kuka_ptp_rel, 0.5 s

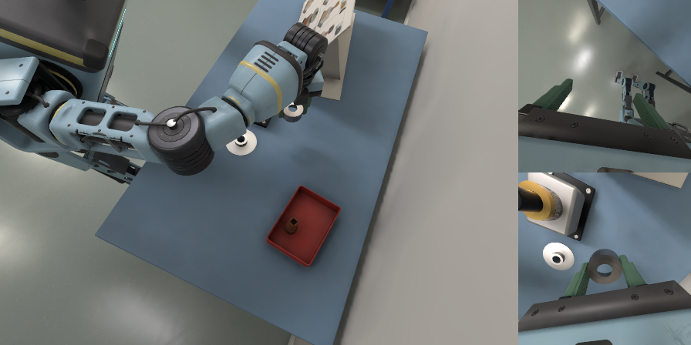R joints 129 20 -92 71 97 -94 -53, 608 -121 963, 0 0 -100, 97 23 0, 53. L joints 51 114 8 129 126 -97 39, 301 384 1083, 0 0 -100, 0 -100 0, 110. Torso joints 365. Base. Camera 526 -622 1616, 0 44 -90, 100 3 2

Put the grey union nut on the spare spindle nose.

R: PTP_REL {A1 1.11, A2 -1.57, A3 4.45, A4 6.16, A5 0.95, A6 -3.63, A7 -43.45}
R: GRIP(45.3)
L: PTP_REL {A1 -0.10, A2 -0.19, A3 -0.29, A4 0.20, A5 -0.29, A6 0.16, A7 0.09}
SET_torso({t1 2.0})
